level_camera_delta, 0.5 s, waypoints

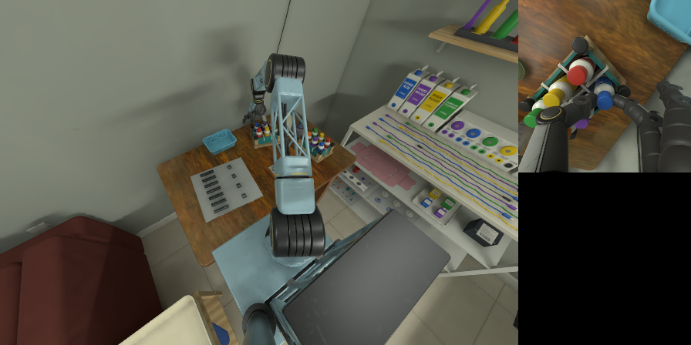R -14 816 984, -4 100 1, -85 -4 52, 19, tips 0 -22 175, 30 95 177, 0 21 177, -30 94 177. Camera 949, 0 82 57, 100 0 0

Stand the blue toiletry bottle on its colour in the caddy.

R500500500500500500506t500496500i500500500m500503500r500500500
